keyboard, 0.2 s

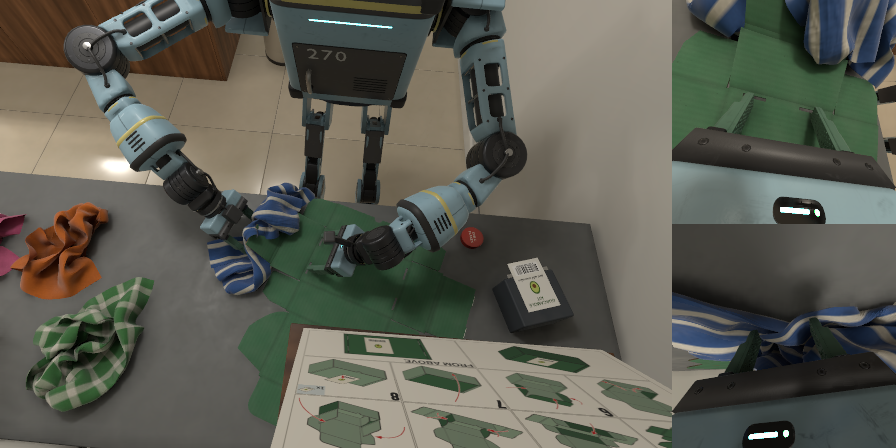R -182 879 394, 59 77 -26, 39 0 92, 68. L -14 878 354, -63 74 24, 35 0 94, 80. Base. Camera 896, 3 90 44, 100 -3 0

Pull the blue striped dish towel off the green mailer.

R> x10
